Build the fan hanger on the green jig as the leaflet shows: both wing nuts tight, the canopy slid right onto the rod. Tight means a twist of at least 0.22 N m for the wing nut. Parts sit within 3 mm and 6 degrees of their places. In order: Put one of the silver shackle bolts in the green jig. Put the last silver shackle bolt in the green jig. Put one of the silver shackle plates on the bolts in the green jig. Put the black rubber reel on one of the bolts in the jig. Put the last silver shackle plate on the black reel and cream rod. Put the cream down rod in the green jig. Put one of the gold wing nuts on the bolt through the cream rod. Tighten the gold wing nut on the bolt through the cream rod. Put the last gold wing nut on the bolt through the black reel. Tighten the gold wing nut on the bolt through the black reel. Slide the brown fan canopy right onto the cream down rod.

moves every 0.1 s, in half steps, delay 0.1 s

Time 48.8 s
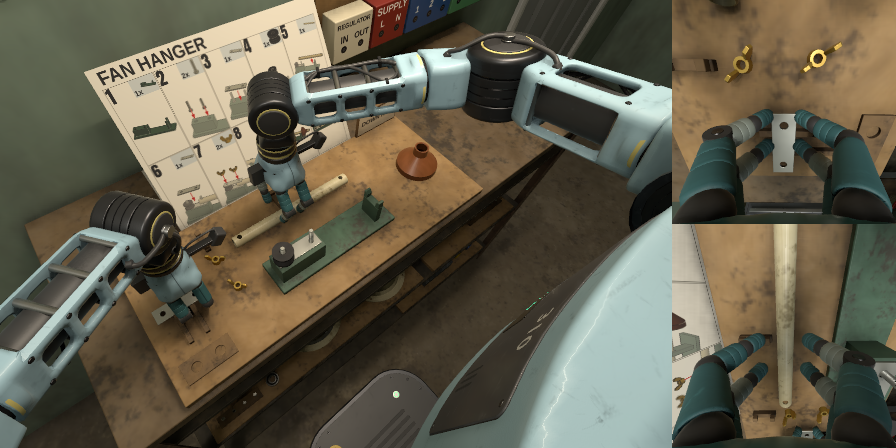C557 R484641347500600500563500422037t519473631i519526631m481526631r481474631e559574352 L448648303500600500563500422020t519518630i519482631m481482630r481518631e439573229

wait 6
L504498500
L506498501
hold
L503498501
hold
hold
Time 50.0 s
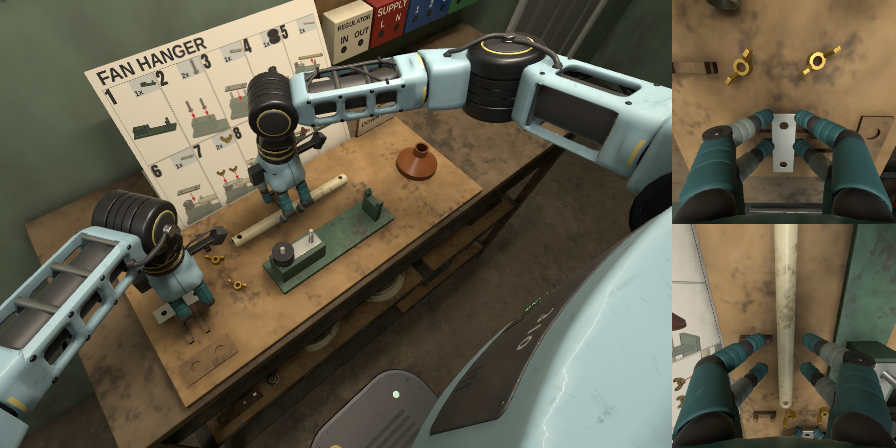C557 R484641347500600500563500422037t519473631i519526631m481526631r481474631e559574352 L448648303500600500563500422020t519518630i519482631m481482630r481518631e439573229

R503504498
R503512498
R505526497501502502500
R504536495
R504538495e496512493
R503530498
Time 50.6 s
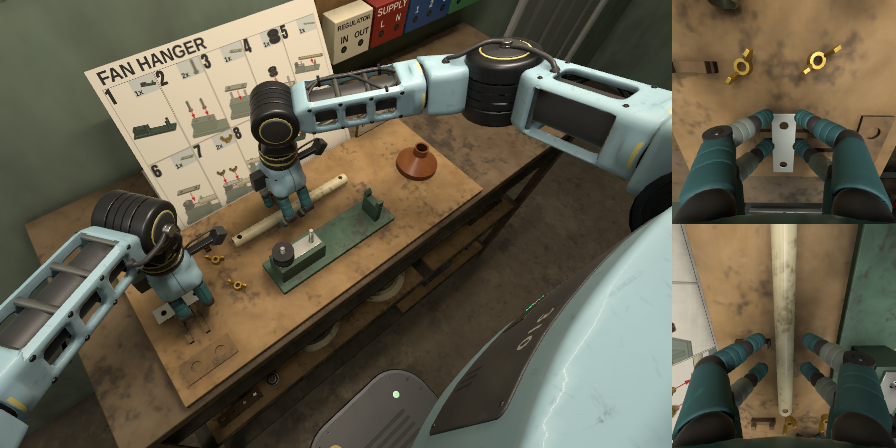C557 R484646346500600500562500422037t519473631i519526631m481526631r481474631e559576351 L448648303500600500563500422020t519518630i519482631m481482630r481518631e439573229

R502518499
hold
hold
hold
R504500500t500505500i500495500m500495500r500505500
hold
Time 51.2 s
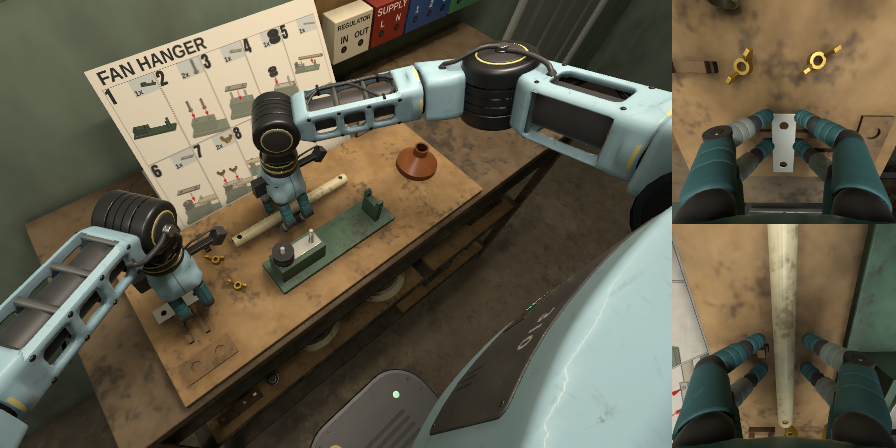C557 R484648346500600500562501422037t519473631i519526631m481526631r481474631e559577350 L448648303500600500563500422020t519518630i519482631m481482630r481518631e439573229

Rt500505500i500495500m500495500r500505500
Rt500505500i500495500m500495500r500505500
Rt500505500i500495500m500495500r500505500
Rt500505500i500495500m500495500r500505500
Rt500505500i500495500m500495500r500505500
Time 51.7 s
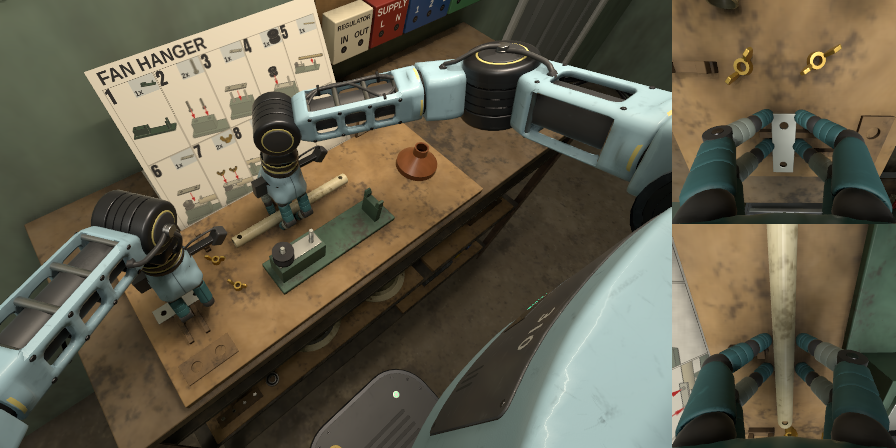C557 R484648347500600500562501422021t519482631i519519631m481519631r481481631e559577351 L448648303500600500563500422020t519518630i519482631m481482630r481518631e439573229

Rt499500500i500499500m500495500r500505500
Rt500504499i500494498m500493498r500506498
R502500499t500510496i500484494m500484494r500515494
Rt500517493i500475488m500476488r500524488
Rt500517492i500475487m500474487r500525487
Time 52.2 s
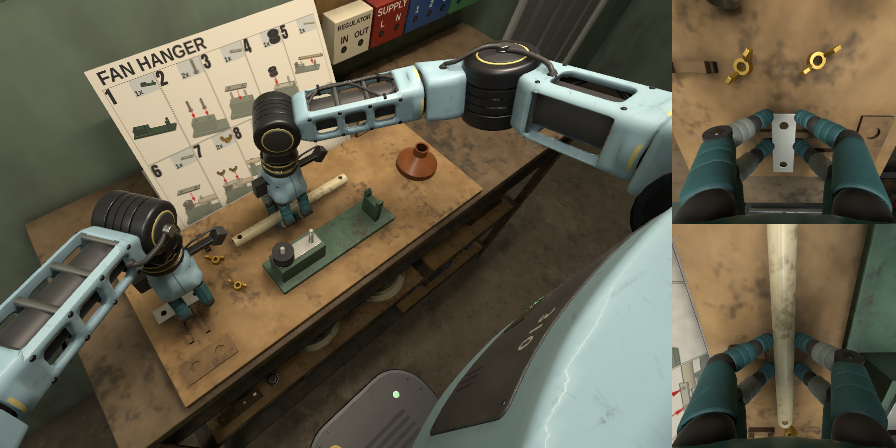C557 R484648347500600500562500422016t519484631i519517631m481517631r481484631e559577350 L448648303500600500563500422020t519518630i519482631m481482630r481518631e439573229

Rt500516493i500475488m500475488r500524488
Ri500476488
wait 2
R502488499 L503486498
R504476500 L507474500
R515456498 L520456506
R530442496 L540442515500502500500
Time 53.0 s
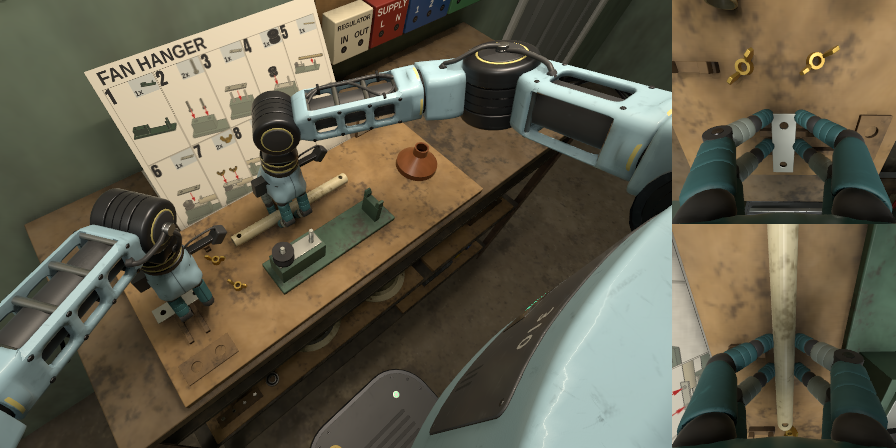C557 R484647347500600500562501422015t519485630i519516631m481516631r481485630e560576351 L448646303500600500563500422020t519518630i519482631m481482630r481518631e439572229

R559432492 L569430528
R585430493 L591424538
R604430490 L604420544
R613430489 L610420545
R610436489 L610424545500502500500e525472579
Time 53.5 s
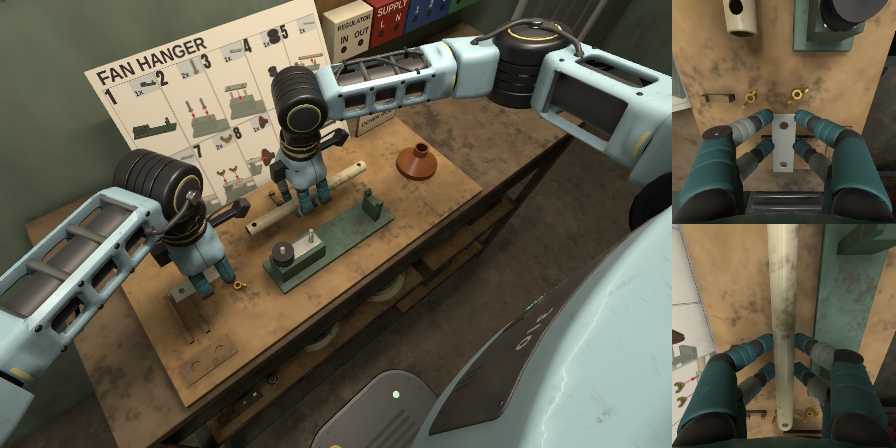C557 R496634346499600501562501422015t519485630i519516631m481516631r481485630e574571359 L462633310500600500562500422020t519518630i519482631m481482630r481518631e440568238

R599440489499502498500e585468523 L603436542
R578454490 L594460539
R556466492 L581484533
R534480494498500497500 L562504525
L545514517
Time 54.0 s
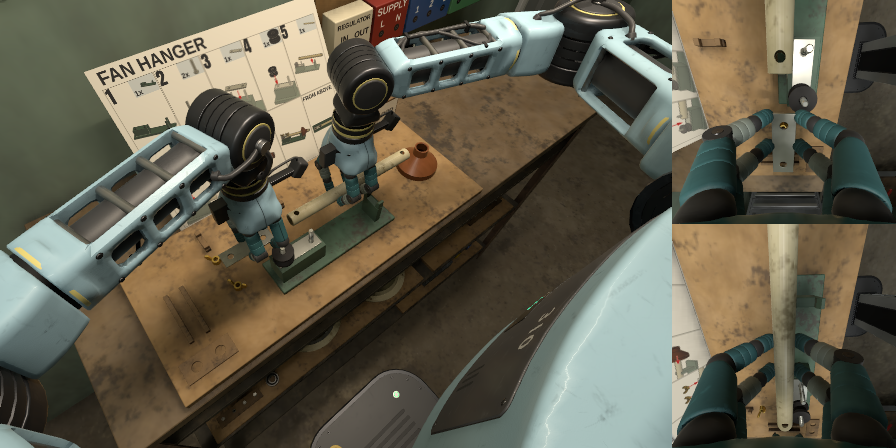C557 R512625344498600501561501421015t519485630i519516631m481516631r481485630e588566363 L480624318500600500562500421020t519518630i519482631m481482630r481518631e446566251

L529514508
hold
hold
hold
L501500497500502500500
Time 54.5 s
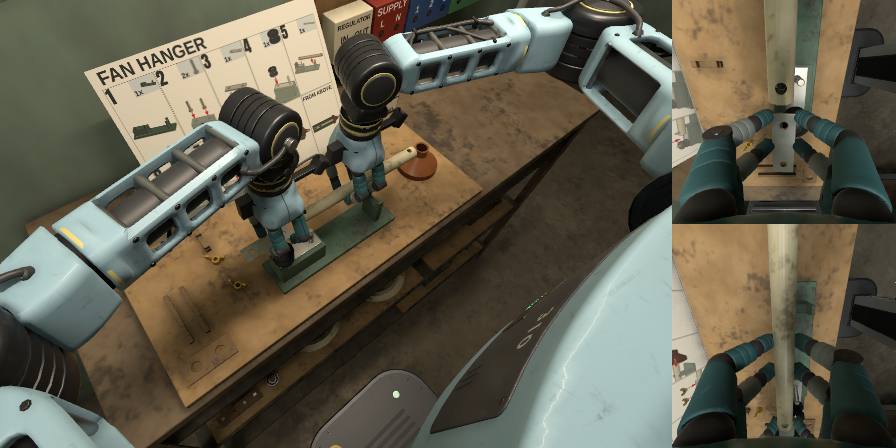C557 R514624344500600500561500421015t519485630i519516631m481516631r481485630e588566363 L485626320500600500562500421020t519518630i519482631m481482630r481518631e447567254

hold
hold
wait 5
L498498497
hold
hold
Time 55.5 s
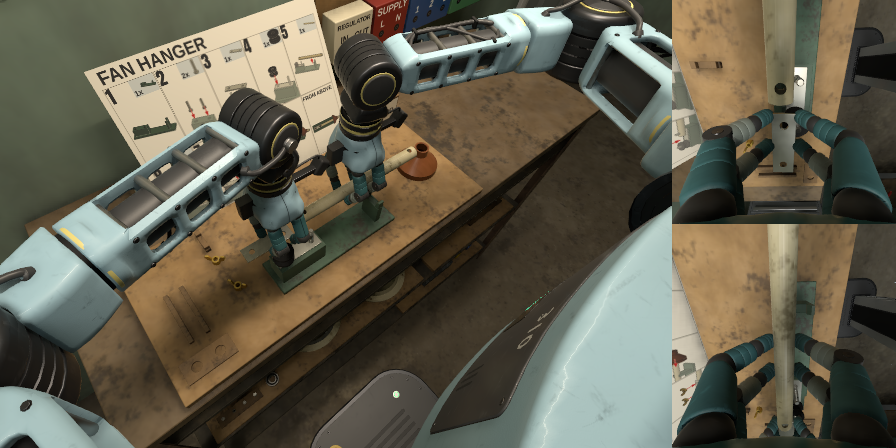C557 R514624344500600500561500421015t519485630i519516631m481516631r481485630e588566363 L484626320500600500561500421020t519518630i519482631m481482630r481518631e447567253

L501498497
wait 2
R506500491
R511502484
R516506476501498502500
R518506475
R514510480
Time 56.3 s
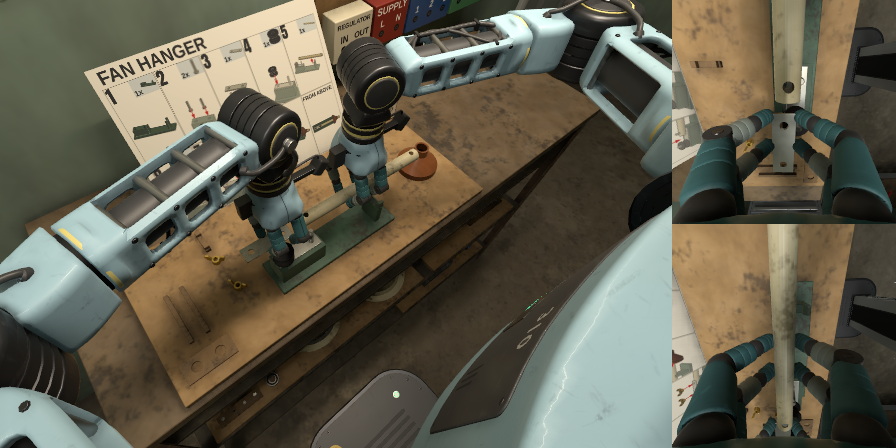C557 R515625342499600500562500421014t519485630i519516631m481516631r481485630e589567363 L484626320500600500561500421020t519518630i519482631m481482630r481518631e447567253

R507512489
R503514493
R501512497
R501508497
Rt500514494
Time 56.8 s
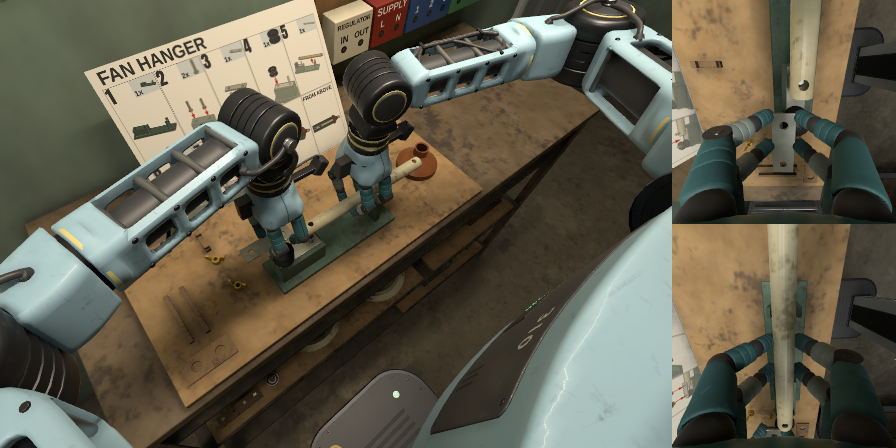C557 R516628341499600500562501422014t519485630i519516631m481516631r481485630e590568363 L484626320500600500561500421020t519518630i519482631m481482630r481518631e447567253

hold
Lt500485494m500524489r500475488
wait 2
R501504497
R501512497
R501522497
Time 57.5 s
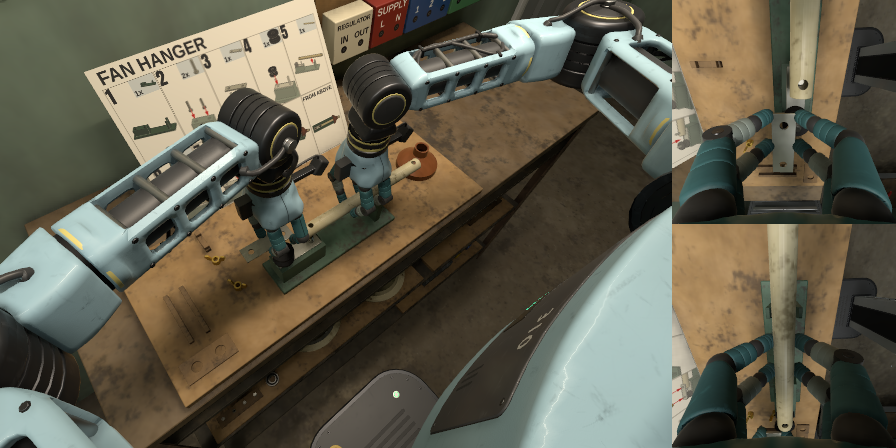C557 R516629341499600500562501422015t519485630i519516631m481516631r481485630e590568363 L484626320500600500561500421020t519518630i519482631m481482630r481518631e447567253

R501528497
R502528496
R501526497t500511496i499481492m499481492r499518492
Rt500504499i500493498m500493498r500506498
R501508497t500499500i500501500m500501500r500499500
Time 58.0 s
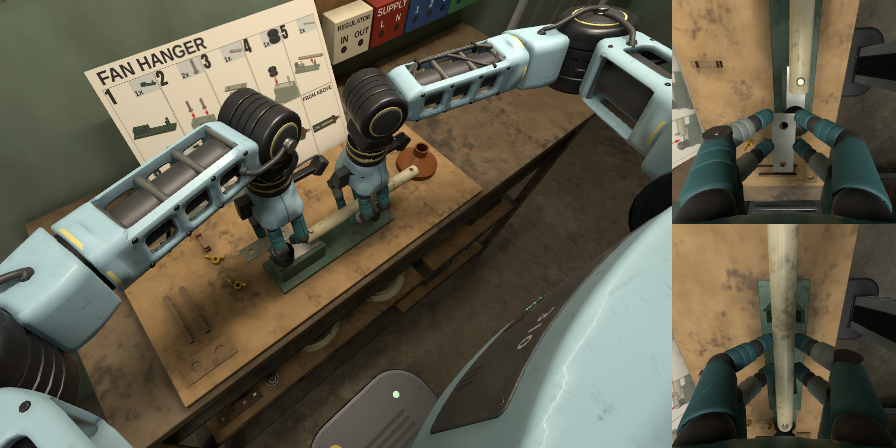C557 R516634341499600500562501422015t519485630i519516631m481516631r481485630e590571362 L484626320500600500561500421020t519518630i519482631m481482630r481518631e447567253

Rt500497500i500503500m500503500r500497500
Rt500495500i500505500m500505500r500496500
Rt500490500i500509500m500510500r500490500
Rt500492500m500508500
Ri500505500m500505500r500494500
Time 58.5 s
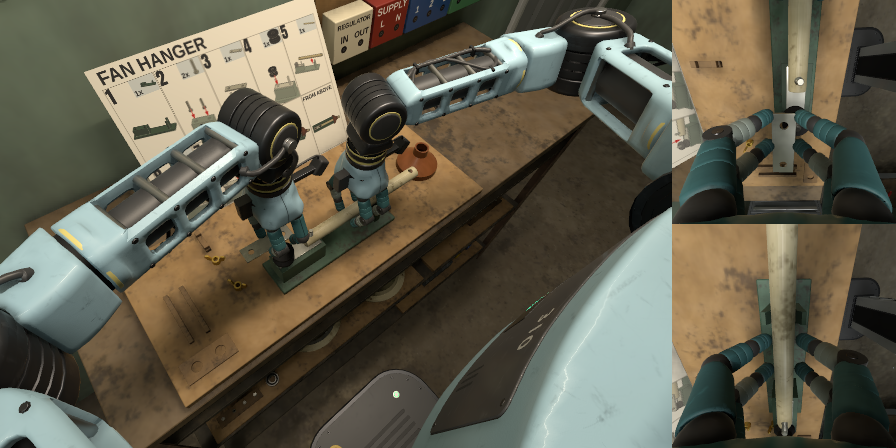C557 R516635341499600500562501422030t519476631i519523631m481523631r481477631e590571362 L484626320500600500561500421020t519518630i519482631m481482630r481518631e447567253

hold
hold
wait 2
R502488499
R503474501500502500500t500504500i500495500m500495500r500505500
R511456510500512500500
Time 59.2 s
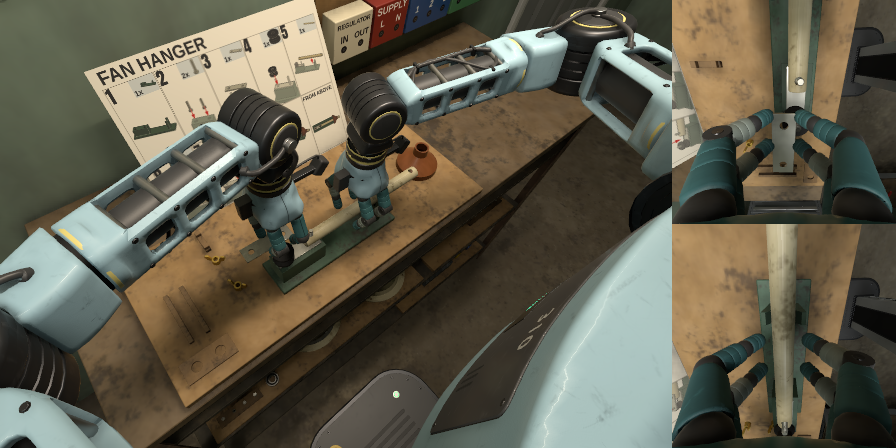C557 R516634341499600500562501422035t519474631i519526631m481526631r481474631e590570363 L484626320500600500561500421020t519518630i519482631m481482630r481518631e447567253

R525444525500530500500t500504500
R546448549502556499500i500496499m500496499r500503499
R568462573500578500500t500507499i500489497m500488497r500511497
R583478590500594500500t500502500i500496499m500496499r500504499
R591490599500602500500t500506498i500490497m500490497r500510497e596480488
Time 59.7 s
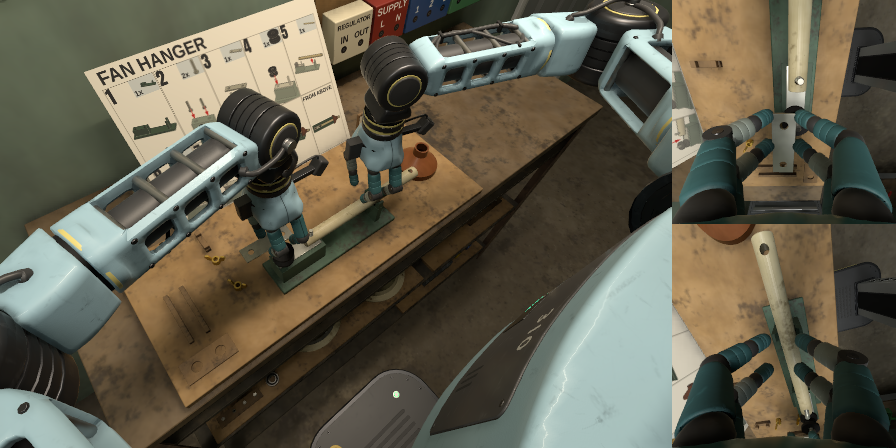C557 R525625351499600501531501405018t519481630i519516629m481515630r481484629e601567363 L484626320500600500561500421020t519518630i519482631m481482630r481518631e447567253

R596496603499606498500t500498501i500505502m500506502r500495502e593482483
R596498603501608497500i500506502m500506502
R595502601501608497500
R591508599501606497500
R583522590502600499500
